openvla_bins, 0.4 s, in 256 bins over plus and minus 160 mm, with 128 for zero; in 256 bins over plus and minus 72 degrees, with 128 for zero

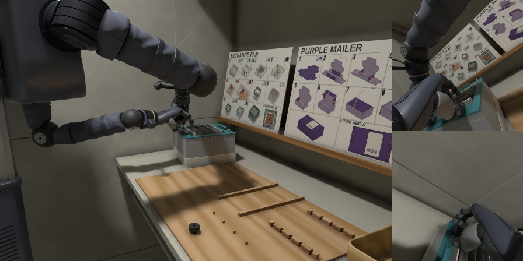R -78 -28 1281, 3 98 21, -26 -19 95, 27, tips 15 26 124, 24 68 126, 7 69 126, -9 41 58, -21 40 53. L -29 -9 1158, 65 57 50, -57 80 -18, 11, tips 15 -29 124, 15 -66 125, 6 -44 74, -10 -40 66, -21 -40 59. Base. Camera 1189, -3 -98 -22

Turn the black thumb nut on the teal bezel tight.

129 129 129 126 71 115 51 128 132 128 127 123 128 128 123 127 128 127 135 128 127 134 128 128 128 128 128 128 84 128 128 128 128 128 128 128 128 128 128 128 128 128 128 128 128 128 128
